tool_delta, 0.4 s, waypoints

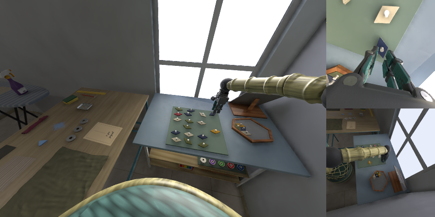R 432 606 662, 0 100 0, 8 0 100, 23. Camera 670, 0 67 75, 100 0 0

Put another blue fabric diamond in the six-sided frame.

R498499500500500500500
